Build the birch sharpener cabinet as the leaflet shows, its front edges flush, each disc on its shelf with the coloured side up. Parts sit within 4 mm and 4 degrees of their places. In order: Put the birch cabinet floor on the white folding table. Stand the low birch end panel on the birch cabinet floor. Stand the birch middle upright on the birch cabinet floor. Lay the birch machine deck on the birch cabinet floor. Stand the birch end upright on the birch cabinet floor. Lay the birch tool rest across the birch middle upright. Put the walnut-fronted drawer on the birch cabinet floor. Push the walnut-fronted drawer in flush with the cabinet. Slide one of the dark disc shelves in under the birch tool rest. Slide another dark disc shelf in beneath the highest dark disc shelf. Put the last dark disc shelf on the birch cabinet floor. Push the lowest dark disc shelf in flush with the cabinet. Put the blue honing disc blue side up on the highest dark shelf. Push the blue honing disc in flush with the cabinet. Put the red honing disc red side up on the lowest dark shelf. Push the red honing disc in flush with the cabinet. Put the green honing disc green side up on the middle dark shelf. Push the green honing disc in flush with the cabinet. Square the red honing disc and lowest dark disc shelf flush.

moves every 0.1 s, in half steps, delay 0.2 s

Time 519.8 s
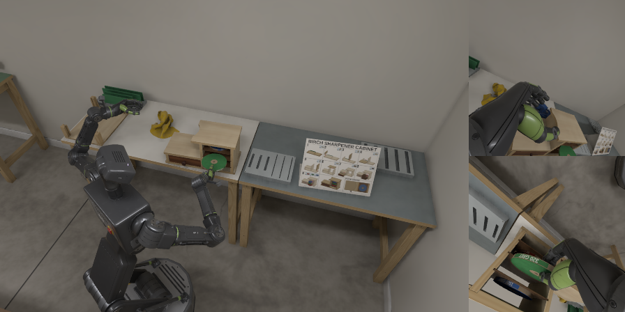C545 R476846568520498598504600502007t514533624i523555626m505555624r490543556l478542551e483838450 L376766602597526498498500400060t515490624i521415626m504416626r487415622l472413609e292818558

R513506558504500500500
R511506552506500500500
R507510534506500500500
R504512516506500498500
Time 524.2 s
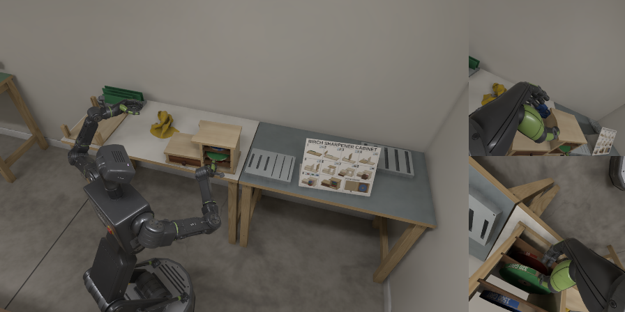C545 R478853584519507598499600493022t515528624i524565625m506564625r490540566l479539559e478832466 L376766602597526498498500400060t515490624i521415626m504416626r487415622l472413609e292817558

hold
Rt500503500
R500498498
R492496502
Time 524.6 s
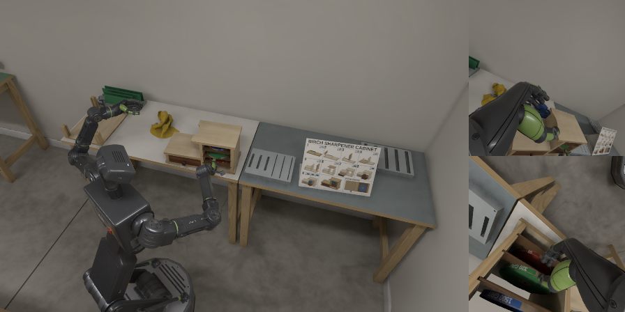C545 R478853586520507598499600493021t515528625i524565625m506564625r490540566l479539559e478830468 L376766602597526498498500400060t515490624i521415626m504416626r487415622l472413609e292818558

R484496506502500498500t500503499
R490496518
R503498526t500502499
R506498518
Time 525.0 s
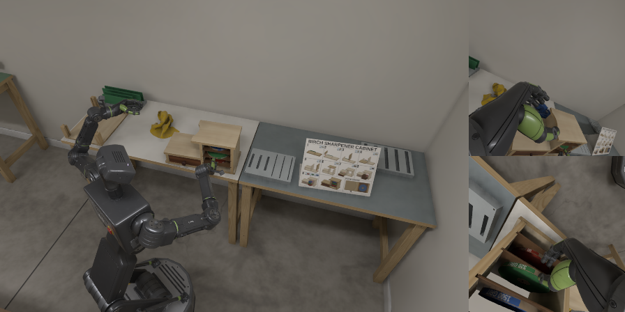C545 R477852587520507598500600493020t515530625i524565625m506564625r490540566l479539559e477830469 L376766602597526498498500400060t515490624i521415626m504416626r487415622l472413609e292817558

hold
hold
hold
R498498480t501495500i500506500m500506500
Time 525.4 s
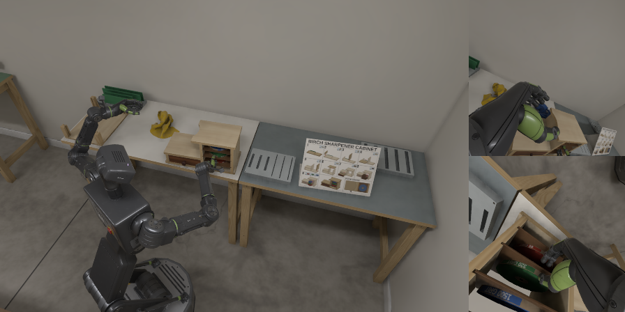C545 R477852591520506598500600493020t515530624i524565625m506564625r490540566l479539559e475829473 L376766602597526498498500400060t515490624i521415626m504416626r487415622l472413609e292817558

R493496460t501480500i500518500m500518500
R489494440t500479500i500519500m500519500
R485492428i500513500
R483486424
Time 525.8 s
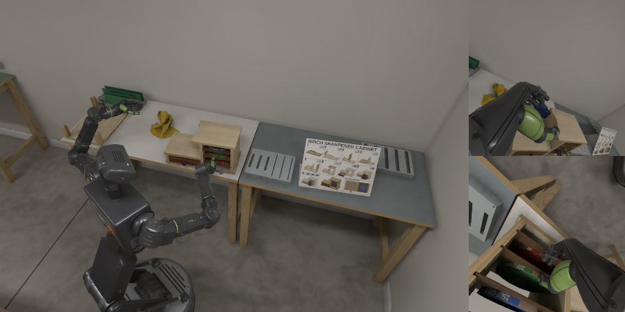C545 R476853586520507598500600493042t515519625i524576626m506576626r490540566l479539559e478831466 L376766602597526498498500400060t515490624i521415626m504416626r487415622l472413609e292817558

R483478428
R483472430
R483470434
R485474446
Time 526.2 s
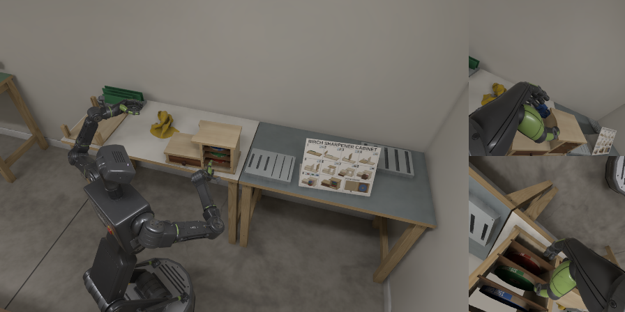C545 R473850572519507598500600493060t515509624i524584626m506584625r490540566l479539559e482834457 L376766602597526498498500400060t515490624i521415626m504416626r487415622l472413609e292818558

R489482460e512492480
R494488478
hold
hold
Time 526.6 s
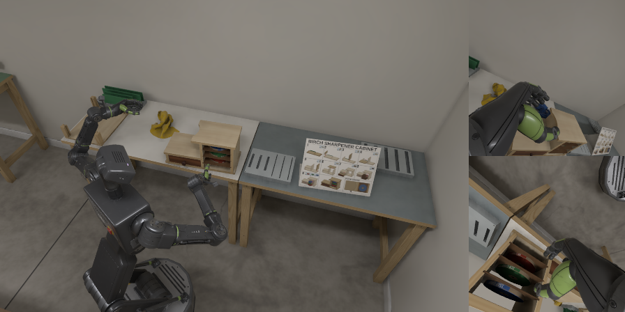C545 R469845560520507598500600493061t515509624i524584626m506585625r490540566l479539559e486833449 L376766602597526498498500400060t515490624i521415626m504416626r487415622l472413609e292817558

hold
R506510510498502500500t500507501i500495500m500494500
R510520522496502500500t500513501i500489500m500488500
R513526528494500502500t500513500i500488500m500488500
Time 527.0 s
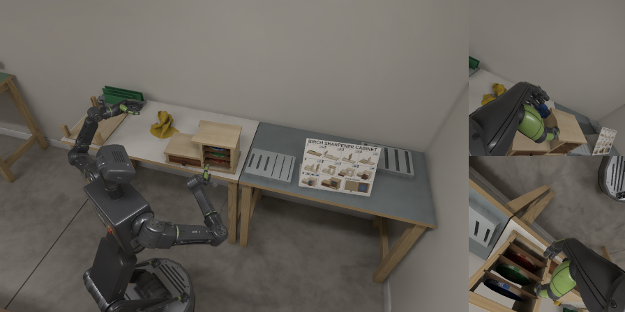C545 R469845560520507598500600493061t515509624i524584626m506584625r490540566l479539559e486833450 L376766602597526498498500400060t515490624i521415626m504416626r487415622l472413609e292818558

R515528528494500502500t500510500i500489500m500489500
R515528530494500502500t500504500m500495500
R513526530494500502500t500503500m500497500
R513526530494500502500t500502499i500497499m500498499
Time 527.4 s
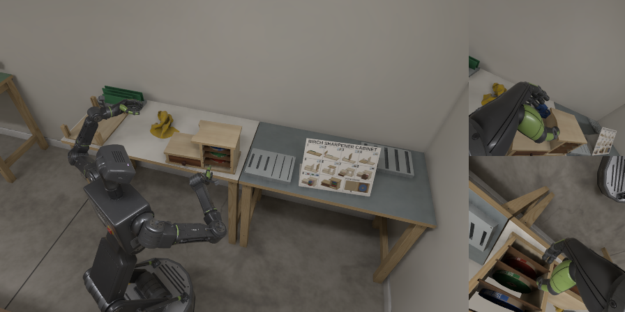C545 R472851566520511597499599489035t515522625i524572626m506572626r490540566l479539559e484833454 L376766602597526498498500400060t515490624i521415626m504416626r487415622l472413609e292818558

R515528528494500500500t500502500i500499500m500499500
R513528530494500500500t500501500
R513526530492500502500i500501500
R513522532494500502500
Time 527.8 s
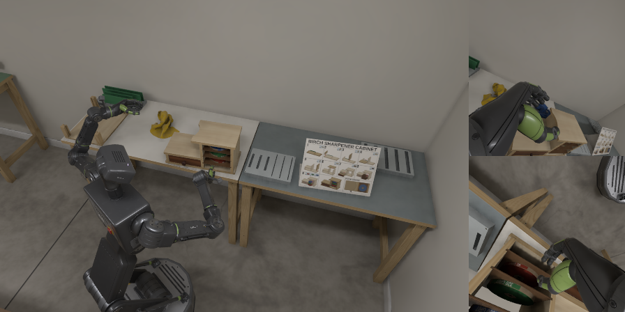C545 R475858573520516597498599484028t515525624i524567625m506568625r490540566l479539559e482833460 L376766602597526498498500400060t515490624i521415626m504416626r487415622l472413609e292817558

R511516532496500502500
R509508532
R507504528
R504500516
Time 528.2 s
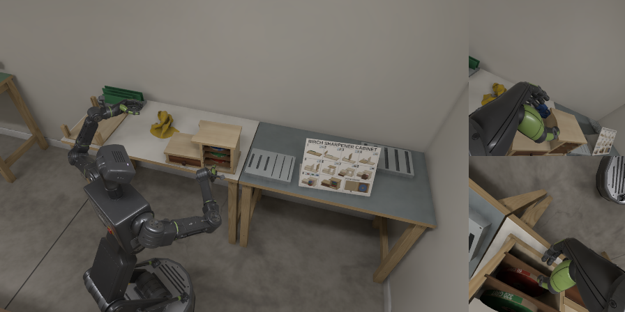C545 R478863581520520596496598480028t515525625i524568625m506568625r490540566l479539559e478832467 L376766602597526498498500400060t515490624i521415626m504416626r487415622l472413609e292817558

hold
hold
hold
R504498510
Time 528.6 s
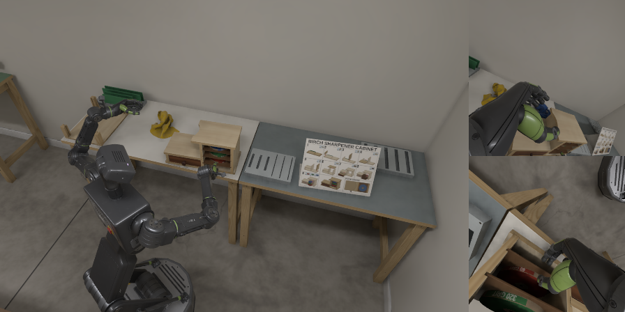C545 R479864585520520596496598480028t515525625i524568625m506568625r490540566l479539559e476831471 L376766602597526498498500400060t515490624i521415626m504416626r487415622l472413609e292817558

R506498522500498500500
R507496528
R507498528
R504500524
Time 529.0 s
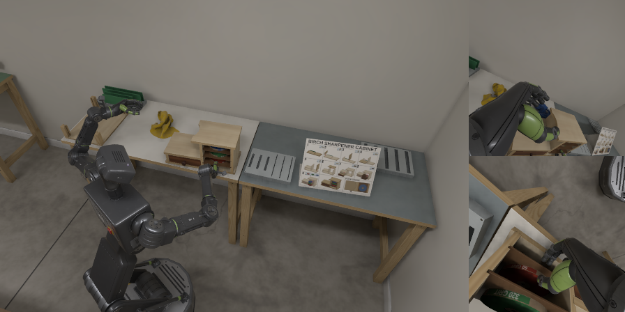C545 R480864589519520596496598480028t515525625i524568625m506568625r490540566l479539559e474829473 L376766602597526498498500400060t515490624i521415626m504416626r487415622l472413609e292817558

R504502516
R502502506
hold
hold
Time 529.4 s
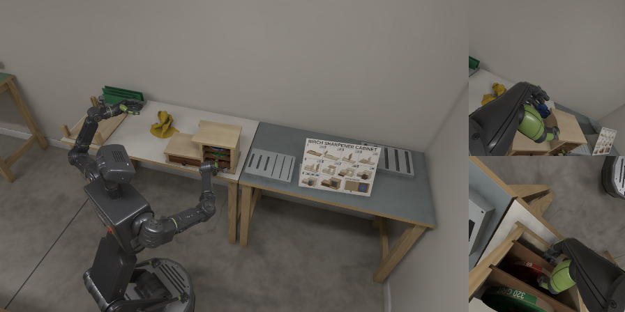C545 R481864594519520596497598480028t515525625i524568625m506568625r490540566l479539559e471827478 L376766602597526498498500400060t515490624i521415626m504416626r487415622l472413609e292817558

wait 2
R500500498
hold
R500500496
R500500496
hold
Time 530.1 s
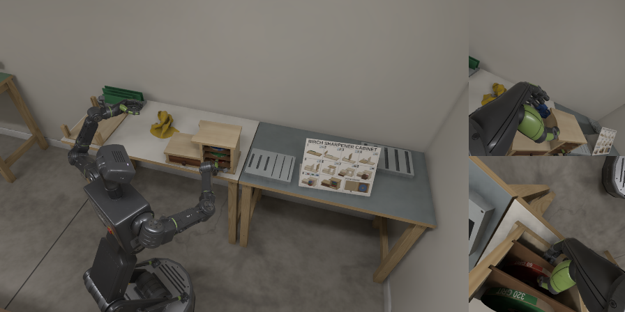C545 R481865594519520596497598480029t515524625i524568625m506568625r490540566l479539559e470827479 L376766602597526498498500400060t515490624i521415626m504416626r487415622l472413609e292817558

R500500498
hold
R500500496
R500500494t500502499
R500500492t500503499m500501500
hold
R500500492
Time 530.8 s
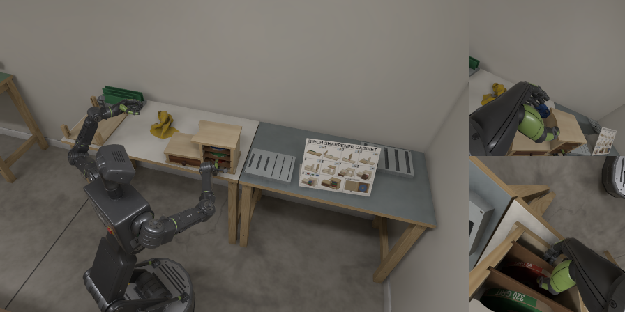C545 R481865594519520596497598480029t515524625i524568625m506568625r490540566l479539559e470827478 L376766602597526498498500400060t515490624i521415626m504416626r487415622l472413609e292817558

Rt500504500
R500498492
Rt501505499
R500500494
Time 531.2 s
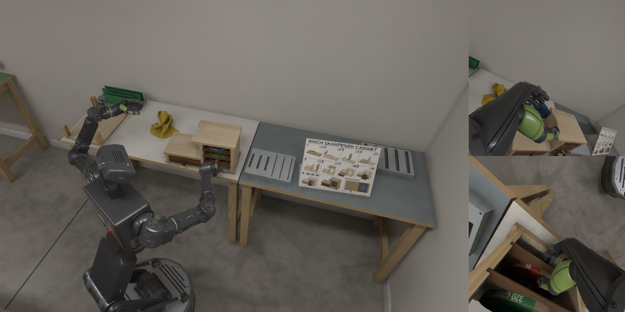C545 R481865593519520596496598480030t515523624i524568625m506568625r490540566l479539559e471828478 L376766602597526498498500400060t515490624i521415626m504416626r487415622l472413609e292817558

Rt501506499
hold
hold
R500492498t500505499i500499500m500499500
R500488498t501510498i499496499m500496499r500500499l500500499
